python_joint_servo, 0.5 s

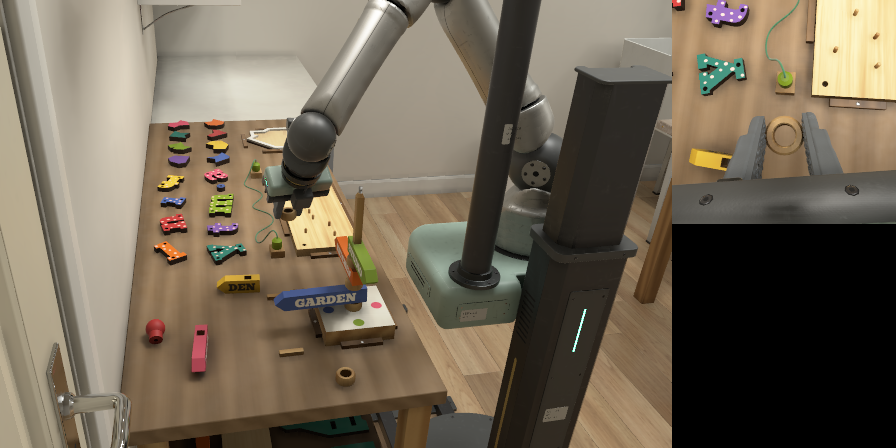R joints -54 31 50 119 -66 65 -44, 116 453 142, 53 9 -84, 15 -99 0, 29. Torso joints 477. Base. Camera -915 607 679, 86 -21 -48, -21 -98 4
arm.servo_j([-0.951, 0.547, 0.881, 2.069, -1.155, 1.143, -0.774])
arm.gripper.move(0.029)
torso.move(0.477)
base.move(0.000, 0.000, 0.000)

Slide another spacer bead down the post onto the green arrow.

arm.servo_j([-1.033, 0.410, 0.944, 1.906, -0.791, 1.454, -0.664])
arm.gripper.move(0.000)
